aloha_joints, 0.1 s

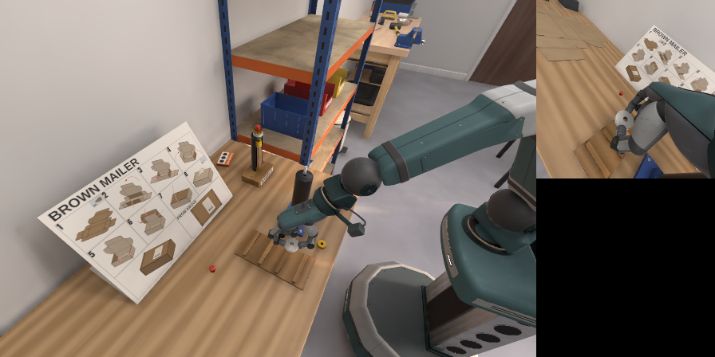R joints -27 19 103 20 17, 571 292 922, -4 18 -98, 97 24 1, 16, tips 17 25 107, 18 67 108, 6 44 65. Torso joints 486. Base. Camera 526 598 1440, 24 -68 -70, -93 -36 3
[-0.478, 0.325, 1.802, 0.342, 0.294, 0.16, 0.017, 0.025, 0.107, 0.018, 0.067, 0.108, 0.006, 0.044, 0.065, 0.486, 0.000, 0.000, 0.000]

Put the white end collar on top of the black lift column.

[-0.414, 0.245, 1.786, 0.442, 0.288, 0.12, 0.017, 0.027, 0.105, 0.018, 0.063, 0.107, 0.006, 0.044, 0.065, 0.486, 0.000, 0.000, 0.000]
